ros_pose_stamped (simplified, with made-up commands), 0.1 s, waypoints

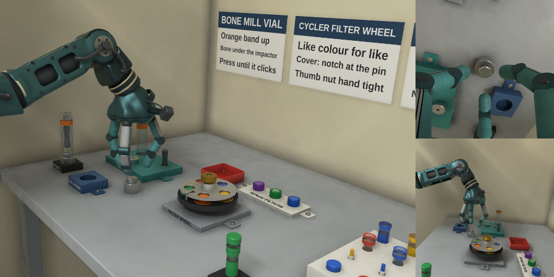R 492 -131 914, 0 0 -100, -79 61 0, 45, tips 0 -31 152, 26 15 153, -26 15 152. Camera -219 -657 1230, 86 43 -28, 46 -89 5
pose: {position: {x: 0.4920, y: -0.1310, z: 0.9143}, orientation: {x: 0.442, y: -0.897, z: 0.000, w: 0.001}}
gripper: {position: 0.0448}
thumb: {thumb_x: 0.0000, thumb_y: -0.0310, thumb_z: 0.1524}
index: {index_x: 0.0264, index_y: 0.0153, index_z: 0.1525}
middle: {middle_x: -0.0265, middle_y: 0.0153, middle_z: 0.1525}

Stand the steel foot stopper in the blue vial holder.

pose: {position: {x: 0.4920, y: -0.1311, z: 0.8984}, orientation: {x: 0.439, y: -0.899, z: 0.000, w: 0.001}}
thumb: {thumb_x: 0.0000, thumb_y: -0.0305, thumb_z: 0.1523}
index: {index_x: 0.0258, index_y: 0.0153, index_z: 0.1525}
middle: {middle_x: -0.0260, middle_y: 0.0154, middle_z: 0.1524}
